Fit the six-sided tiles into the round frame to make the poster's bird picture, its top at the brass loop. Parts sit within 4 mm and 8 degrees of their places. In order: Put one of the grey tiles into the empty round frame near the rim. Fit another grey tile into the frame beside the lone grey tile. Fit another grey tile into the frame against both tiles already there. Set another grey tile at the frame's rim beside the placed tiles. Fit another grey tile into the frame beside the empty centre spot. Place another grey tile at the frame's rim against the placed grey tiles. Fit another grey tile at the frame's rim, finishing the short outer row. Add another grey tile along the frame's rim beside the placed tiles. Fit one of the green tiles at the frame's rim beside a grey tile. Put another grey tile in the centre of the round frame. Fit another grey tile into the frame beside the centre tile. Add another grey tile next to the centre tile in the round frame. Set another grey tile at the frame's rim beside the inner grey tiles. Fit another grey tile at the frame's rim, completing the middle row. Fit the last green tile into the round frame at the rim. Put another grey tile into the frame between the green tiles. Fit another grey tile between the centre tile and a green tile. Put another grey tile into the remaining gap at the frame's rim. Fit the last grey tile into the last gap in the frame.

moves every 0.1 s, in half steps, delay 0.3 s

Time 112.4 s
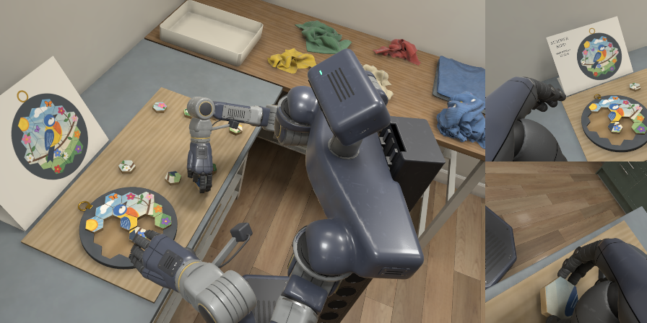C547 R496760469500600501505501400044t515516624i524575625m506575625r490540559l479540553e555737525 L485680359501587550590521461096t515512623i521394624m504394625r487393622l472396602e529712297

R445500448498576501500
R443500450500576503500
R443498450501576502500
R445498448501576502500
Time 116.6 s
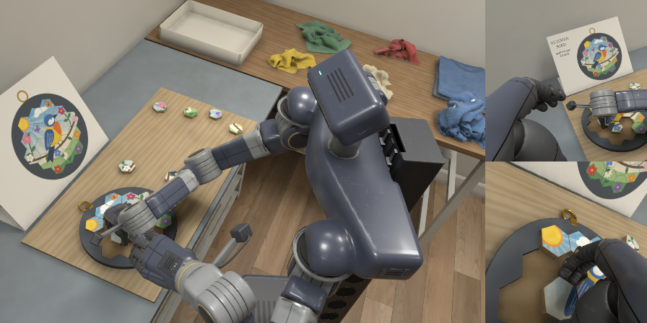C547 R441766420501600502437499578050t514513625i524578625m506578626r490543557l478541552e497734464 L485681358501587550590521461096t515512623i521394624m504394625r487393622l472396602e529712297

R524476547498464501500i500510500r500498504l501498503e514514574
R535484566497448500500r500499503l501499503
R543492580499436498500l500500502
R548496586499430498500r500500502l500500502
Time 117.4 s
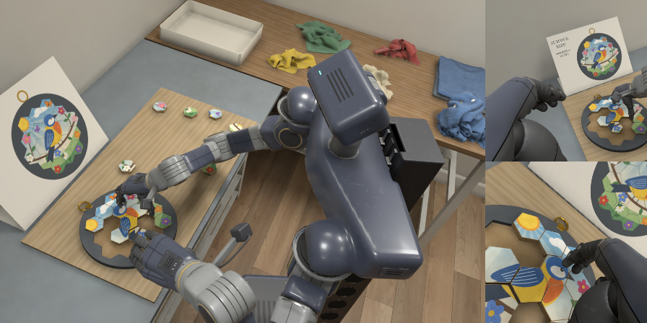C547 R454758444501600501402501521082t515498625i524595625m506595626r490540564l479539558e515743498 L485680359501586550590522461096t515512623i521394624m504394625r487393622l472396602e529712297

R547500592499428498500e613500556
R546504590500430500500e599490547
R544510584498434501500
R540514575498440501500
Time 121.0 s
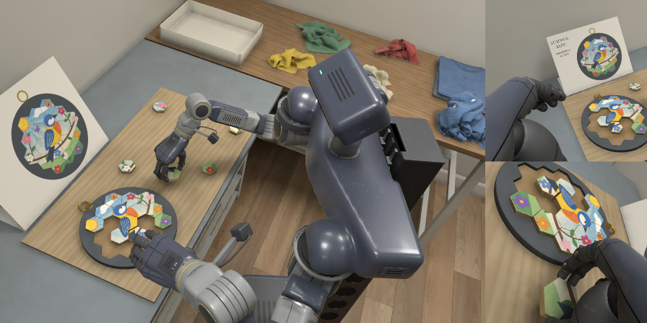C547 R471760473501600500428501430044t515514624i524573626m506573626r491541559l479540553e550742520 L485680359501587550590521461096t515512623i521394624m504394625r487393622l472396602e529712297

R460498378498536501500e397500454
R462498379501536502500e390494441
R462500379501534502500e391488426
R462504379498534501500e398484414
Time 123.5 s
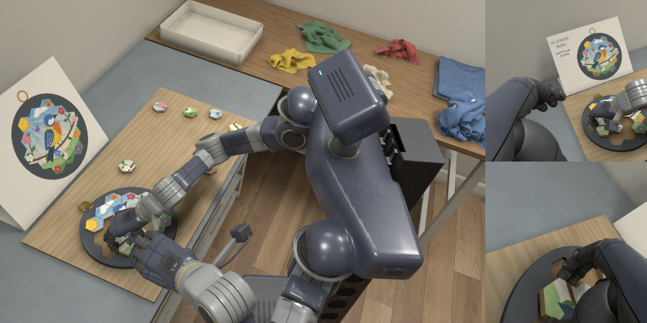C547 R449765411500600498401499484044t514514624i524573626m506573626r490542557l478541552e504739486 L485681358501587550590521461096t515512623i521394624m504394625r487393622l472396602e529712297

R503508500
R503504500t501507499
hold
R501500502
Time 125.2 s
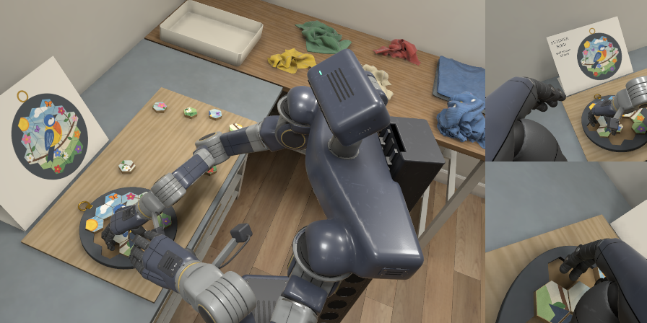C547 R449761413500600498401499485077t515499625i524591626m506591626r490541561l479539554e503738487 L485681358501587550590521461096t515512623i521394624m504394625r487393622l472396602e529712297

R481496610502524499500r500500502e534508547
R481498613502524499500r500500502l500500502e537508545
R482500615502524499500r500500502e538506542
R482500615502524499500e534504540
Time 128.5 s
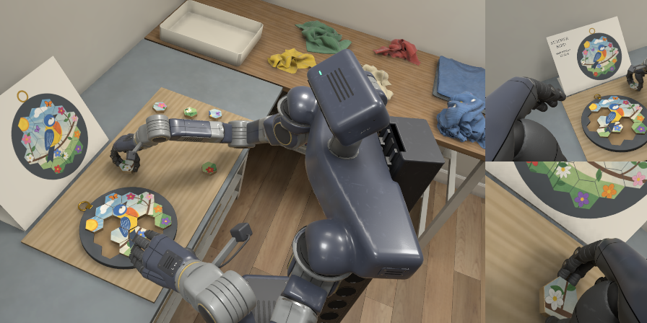C547 R434767488500600500408500540044t515515624i524574625m506574625r490540561l479540556e526743510 L485681359501587550590521461096t515512623i521394624m504394625r487393622l472396602e529712297

R504468440500510500500l500501498e458482486
R505478415500514500500e448486469
R505488398500518500500r500501499e442490451
R504496390500520500500e438488439
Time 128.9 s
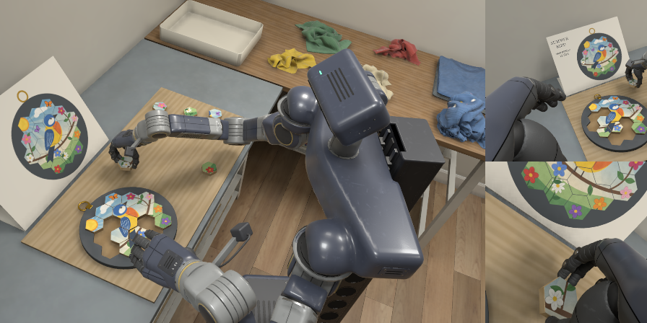C547 R435760481500600500410500544044t515515624i524574625m506574625r490541559l479540554e520739509 L485680359501587550590521461096t515512623i521394624m504394625r487393622l472396602e529712297

R506498386500520500500e438486429
R506498386500520500500e439484420
R506500386500520500500e445482414
R505500385500520500500e452478407
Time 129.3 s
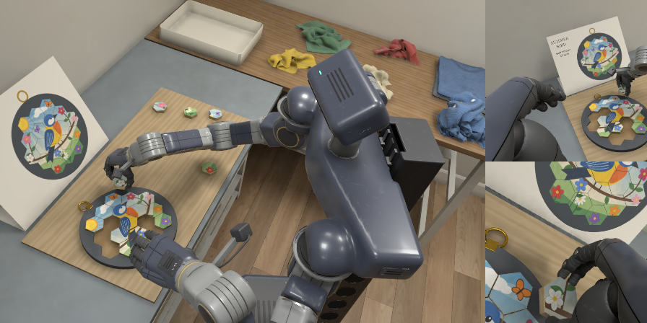C547 R435758457500600500417500556044t515515624i524574625m506574625r490541558l479541553e507737496 L485681359501587550590521461096t515512623i521394624m504394625r487393622l472396602e529712297

R505500385500520500500e459476399
R506502386500520500500e467474398
R506506396498518501500e478474402
R506510409498514501500
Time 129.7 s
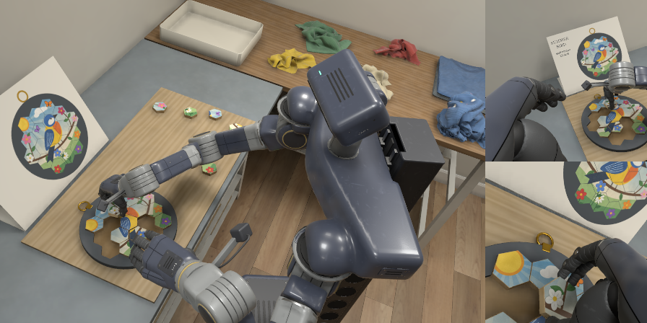C547 R436758432500600500427500568044t515515624i524574625m506574625r490541558l479541553e496732476 L485681358501587550590521461096t515512623i521394624m504394625r487393622l472396602e529712297

R505514432500512500500
R504514455500508500500
R502508479
hold
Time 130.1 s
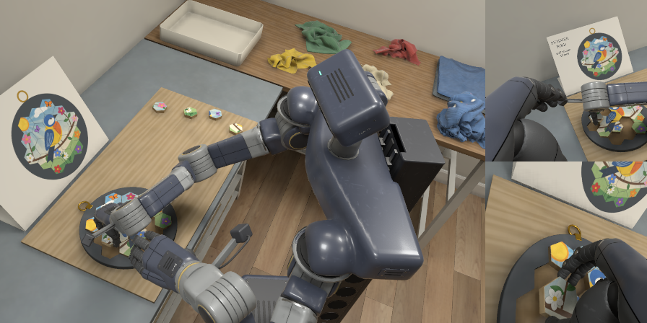C547 R437761411500600501436499577044t515515624i524574625m506574625r490541558l479541553e493727457 L485681358501587550590521461096t515512623i521394624m504394625r487393622l472396602e529712297

hold
hold
hold
hold
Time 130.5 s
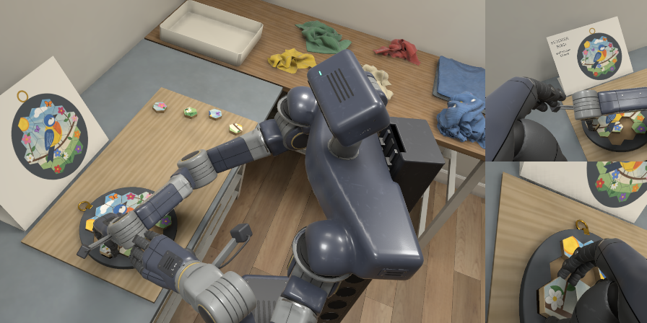C547 R437762408500600500437500578044t515515624i524574625m506574625r490541558l479541553e493727454 L485681359501587550590521461096t515512623i521394624m504394625r487393622l472396602e529712297

R501500504499498498500
R498502507499496496500
R498504507
R501504504
R504508502
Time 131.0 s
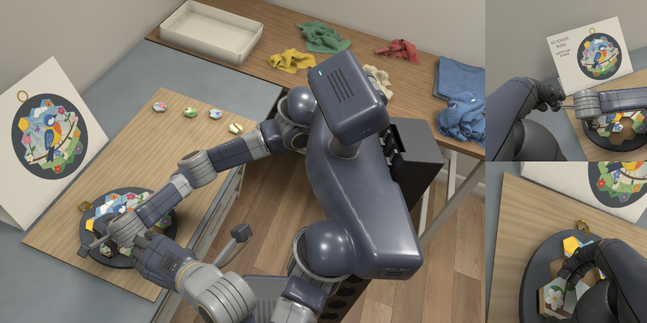C547 R437762409501600500436501577044t515515624i524574625m506574625r490541558l479541553e493727454 L485681358501587550590521461096t515512623i521394624m504394625r487393622l472396602e529712297

R502508503
R504508505
R505506506
R504506505
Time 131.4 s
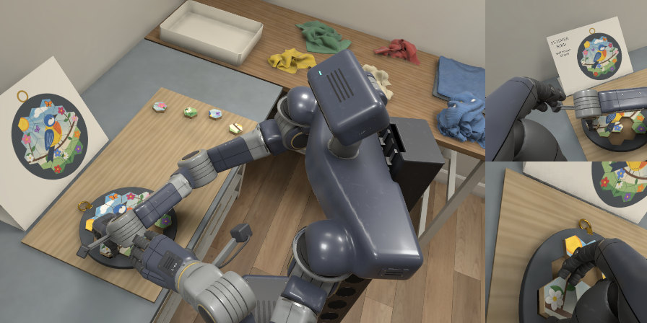C547 R437764409502600500436501576044t515515624i524574625m506574625r490541558l479541553e494728454 L485681358501587550590521461096t515512623i521394624m504394625r487393622l472396602e529712297

R502508503
R501508502
R501506502
R501502502
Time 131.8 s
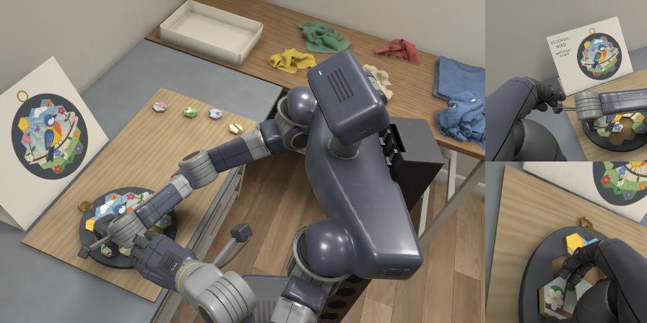C547 R437766410502600500436501576044t515515624i524574625m506574625r490541558l479541553e494729455 L485681358501587550590521461096t515512623i521394624m504394625r487393622l472396602e529712297

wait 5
Rt502508499i500497500r499501499
hold
R502498503
hold
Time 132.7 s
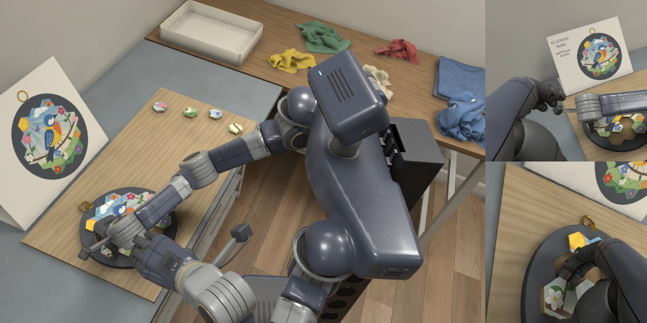C547 R437767410502600500436501576044t515515624i524574625m506574625r490541558l479541553e494729455 L485681358501587550590521461096t515512623i521394624m504394625r487393622l472396602e529712297

Rt500506500i500497500m500497500
R501498502t500502500i500499500m500499500
R501496502t500499500i500501500m500501500
Rt500498500i500502500m500502500
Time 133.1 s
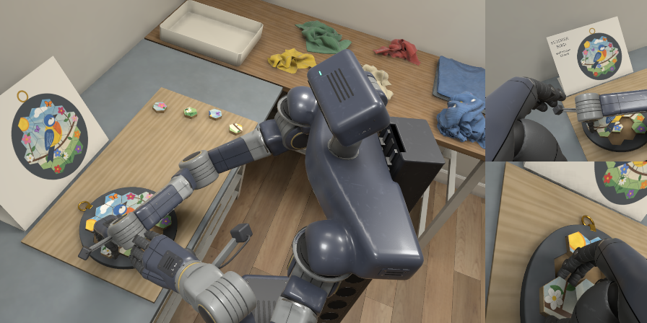C547 R437767410502600500436501576044t516515624i524574626m506573625r490542557l479541552e494729455 L485681358501587550590521461096t515512623i521394624m504394625r487393622l472396602e529712297

R503494500t500497500i500504500m500503500
R503484500t500496500i500505500m500504500
R504472505500498500500t499489500i500513500m500514500r500499504l500498502
R511468515500492500500t499485500i500517500m500518500l500499504
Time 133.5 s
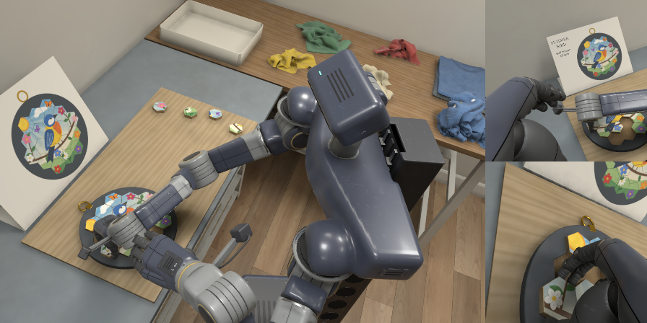C547 R437767410502600500436501576048t516513625i524576626m506575626r490542557l479541552e494729455 L485681358501587550590521461096t515512623i521394624m504394625r487393622l472396602e529712297

R521470529500482500500t499490500
R538478549500466500500i499507499r500500502l500500502e511526579
R553484570498452501500r500500502l500500502e526538610
R565492586497442500500r500500502e549548628
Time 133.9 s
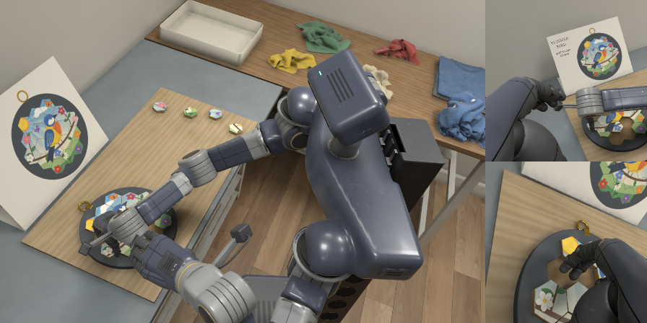C547 R438761411502600500432501573076t515500625i524591626m506591626r490541561l478540555e494729460 L485681358501587550590521461096t515512623i521394624m504394625r487393622l472396602e529712297

R572496591499436498500r500500502l501500502e571550631
R573498590500434500500r500500502e591544624
R572498589500434500500r500500502e614548605
R570498585499438498500l500499501e634560565
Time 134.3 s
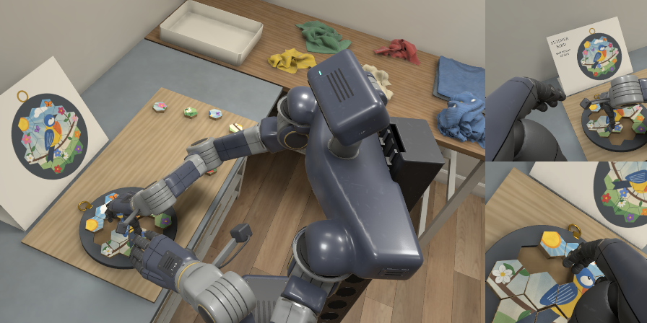C547 R450758427501600500410501543082t515498625i523595625m506595626r490541563l478540558e504739486 L485681359501587550590521461096t515512623i521394624m504394625r487393622l472396602e529712297

R563498583500444500500e637552541
R559498581500444500500r500499501e629530537
R559498581500444500500e619514534
R561500584500444500500l501500500e612504528
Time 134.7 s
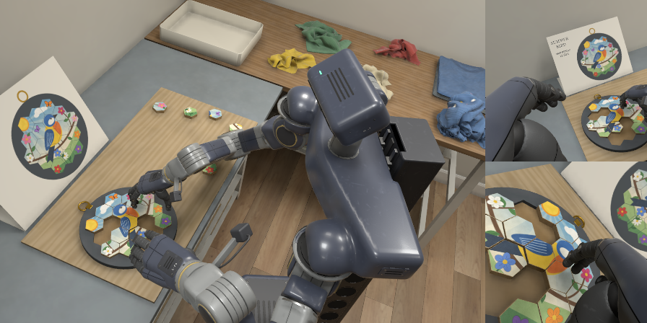C547 R465758446501600500400501496082t515498625i523595625m506595626r490541565l478539559e532751503 L485680359501587550590522461096t515512623i521394624m504394625r487393622l472396602e529712297

R568500589500440500500
R571500594500434500500
R573502597502432499500
R573506597502434499500
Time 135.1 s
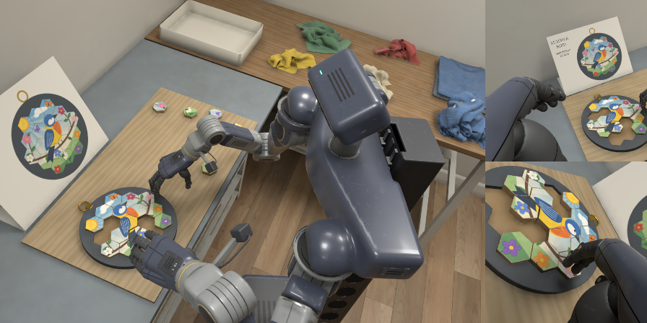C547 R478758463501600500411500455082t515498625i523595625m506595626r490540566l479539559e557752508 L485681359501587550590521461096t515512623i521394624m504394625r487393622l472396602e529712297

R569512591500438500500
R561518580502446499500
R545520561502460499500
R531518542500472497500
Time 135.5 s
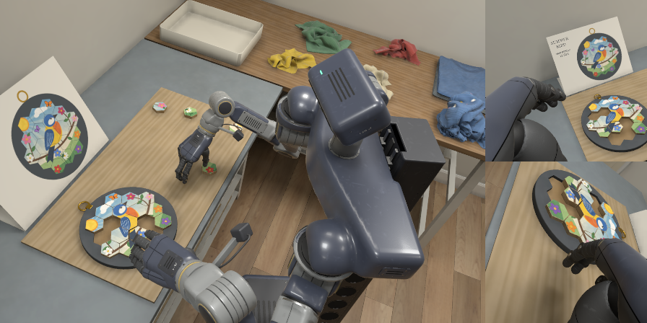C547 R494759483499600500443499418082t515498625i523595625m506595626r490540566l479539559e572747513 L485680359501587550590521461096t515512623i521394624m504394625r487393622l472396602e529712297

R515512521
hold
R501500502502500499500
hold
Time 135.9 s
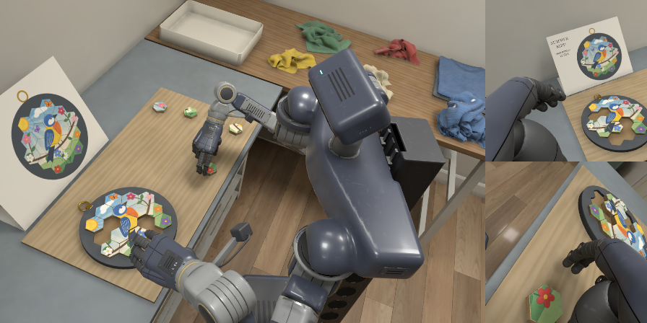C547 R502763494499600499468499405082t515498625i523595625m506595626r490540566l479539559e575745515 L485680359501587550590521461096t515512623i521394624m504394625r487393622l472396602e529712297

R503502500t500504500i500494501m500496500
R503516500502500499500t500511500i500487501m500489500
R503526500t500511500i500488500m500489500e494524475
R501526502t500510500i500490500m500488500e488534464
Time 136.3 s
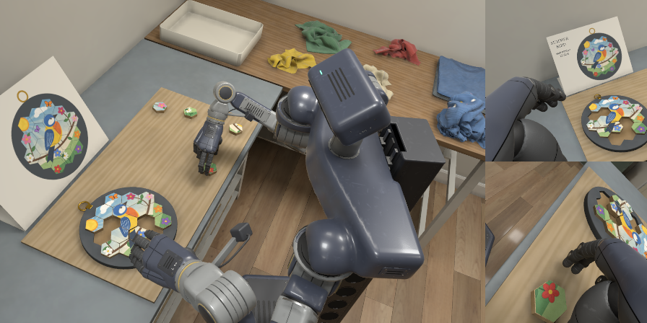C547 R502763494500600500468500405082t515498625i523595625m506595626r490540566l479539559e575745515 L485680359501587550590521461096t515512623i521394624m504394625r487393622l472396602e529712297

R500522500t500510500i500490500m500488500e488528467
R502514499t500509500i500494500m500494500e494516478
R503506500t500509500i500495500m500494500e496508488
R503502500t500500499i500498499m500497499
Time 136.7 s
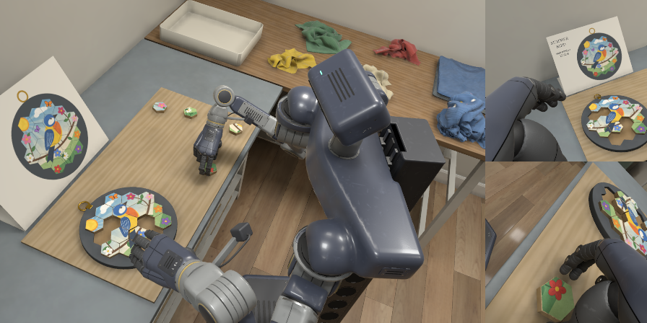C547 R502768495500600500468500405056t515511625i523581626m506581626r490540566l479539559e574750508 L485680359501587550590521461096t515512623i521394624m504394625r487393622l472396602e529712297

Rt501503499i500495499m500495498r500501498l500501498
Rr500500497l501500497
Rt501507499m500495499r500500497
R501496502i500496500m500496500r500500497l501500498
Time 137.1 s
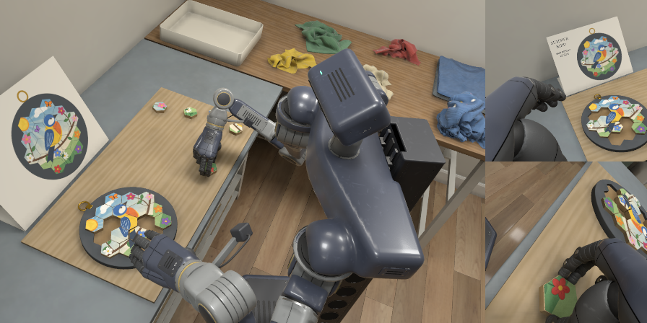C547 R502770494500600500468500405046t515515624i523576625m506576626r490540566l479539559e573751507 L485680359501587550590521461096t515512623i521394624m504394625r487393622l472396602e529712297

R501488502r500500497l500500498
R503476500t500507500l500500498
R501466494r500500497l500500498
R494460482
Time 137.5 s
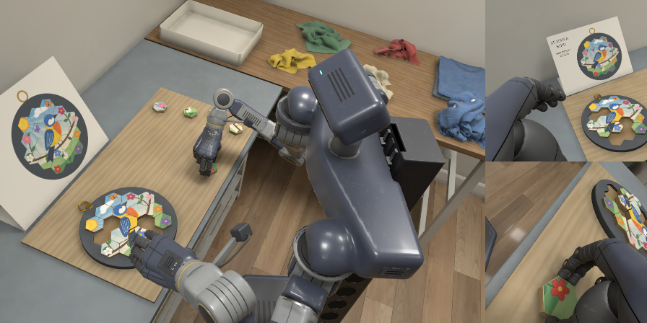C547 R502769495501600500468500405045t515515624i524574625m507574625r490540562l479539556e573751507 L485681359501587550590521461096t515512623i521394624m504394625r487393622l472396602e529712297

R484462465
R470470438t500508499r500501499l500501499
R459480413500502500500
R451490395
